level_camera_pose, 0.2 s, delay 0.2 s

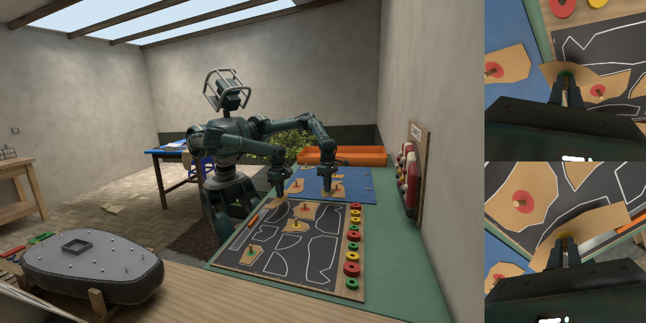R 136 464 1093, 0 100 0, -77 0 -64, 10. L 369 464 1118, -1 100 0, -75 0 -66, 10. Base. Camera 559, -3 25 97, 100 10 0
R534616523500600500423500436010 L592616529499600500425500434010 B500500500

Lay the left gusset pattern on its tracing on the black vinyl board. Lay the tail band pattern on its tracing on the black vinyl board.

R535619523499600500423499436000 L592616530499600500425500434000 B500499498
